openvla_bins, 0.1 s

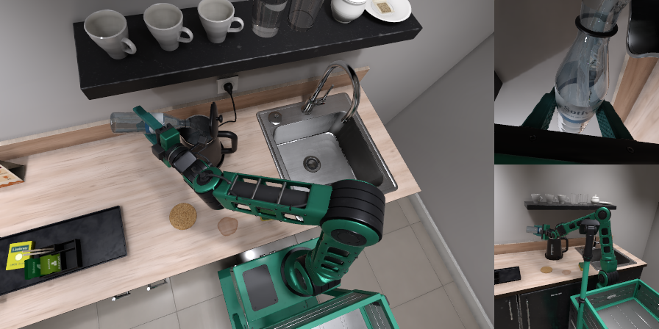R -328 -141 782, -72 -62 31, -17 59 79, 60. Camera 970, 10 -37 -92

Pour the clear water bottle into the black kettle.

128 128 128 128 128 128 108
